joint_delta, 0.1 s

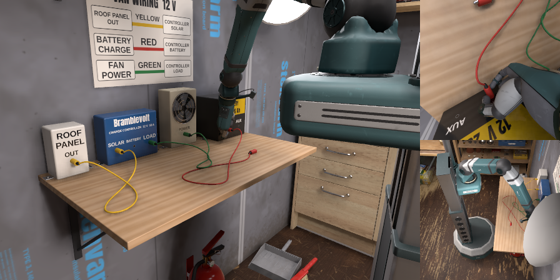R joints 42 60 88 14 -137, 499 -443 41, 22 -76 -62, 10 65 -76, 13, tips 19 27 107, 18 65 108, 6 45 65. Torso joints 786. Base. Camera 32 614 322, 44 -85 -27, -89 -46 1

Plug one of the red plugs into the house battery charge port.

R500450578470505501t499500500i499503499m500499507 B500500500
